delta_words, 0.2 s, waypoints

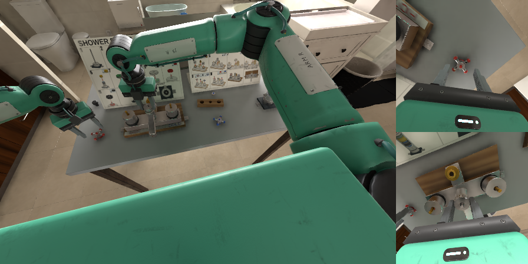R -204 402 376, 0 100 0, 100 0 6, 37. L -449 471 304, 0 100 0, -74 0 -67, 59. Base. Camera 525, 0 85 53, 100 0 0

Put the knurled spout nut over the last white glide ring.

R right 1 away 1 cw 28 close 10 L right 0 B500500500
